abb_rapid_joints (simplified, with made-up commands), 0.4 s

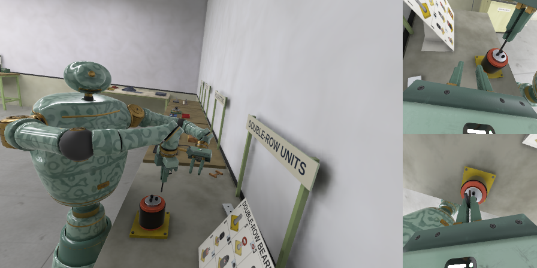R joints 103 0 -91 75 142 -108 46, 439 72 233, -15 8 -98, 88 -45 -18, 5. L joints 59 69 -54 107 132 -62 -31, 490 229 224, 29 -77 -57, -94 -35 -1, 30. Torso joints 369. Base. Camera 912 -508 667, -47 83 -29, 84 52 13
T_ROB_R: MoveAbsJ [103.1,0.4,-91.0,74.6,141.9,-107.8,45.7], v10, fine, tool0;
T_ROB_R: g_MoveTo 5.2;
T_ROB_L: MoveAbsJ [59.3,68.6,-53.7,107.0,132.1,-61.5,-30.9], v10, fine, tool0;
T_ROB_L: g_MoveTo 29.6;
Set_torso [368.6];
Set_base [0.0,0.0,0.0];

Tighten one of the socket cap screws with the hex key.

T_ROB_R: MoveAbsJ [104.3,1.8,-90.8,86.2,136.0,-108.9,41.9], v150, fine, tool0;
T_ROB_R: g_MoveTo 0.2;
T_ROB_L: MoveAbsJ [59.3,68.6,-53.7,107.0,132.0,-61.5,-30.9], v10, fine, tool0;
